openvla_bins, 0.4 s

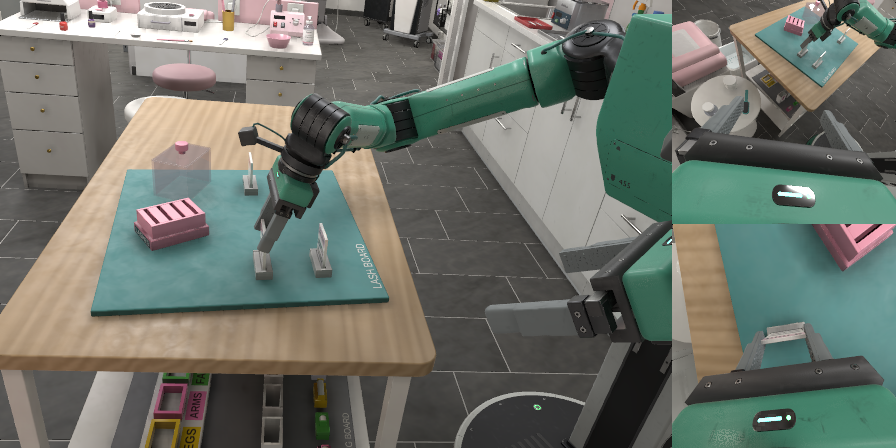R -118 17 938, -46 80 38, -20 -51 84, 55. L 170 51 468, -60 17 78, 72 -33 62, 110. Camera 573, 10 -86 -50

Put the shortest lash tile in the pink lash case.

110 93 116 130 119 122 105 128 128 128 128 128 128 255
